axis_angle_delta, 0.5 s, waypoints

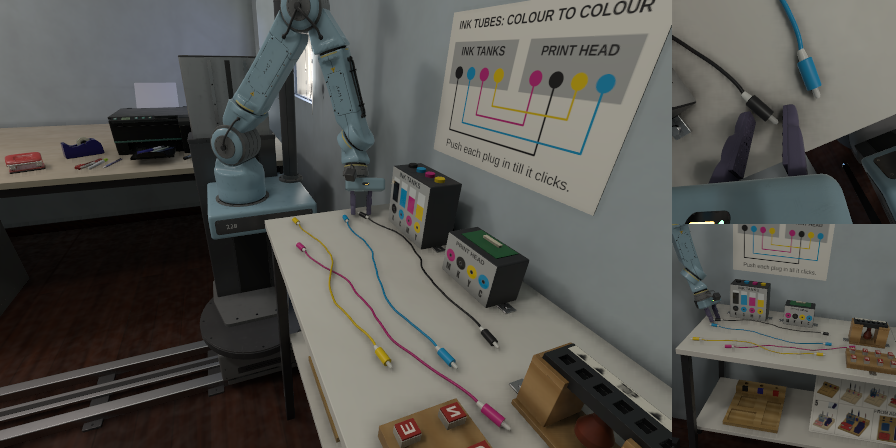R 346 273 15, 42 -14 -90, -31 -95 0, 30. Camera 1091 -53 388, -84 30 -46, 33 94 2

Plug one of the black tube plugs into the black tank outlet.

position: 1.1 -0.6 -0.2; rotation: 0.34 0.91 -0.24 20.2; gripper: 2.5
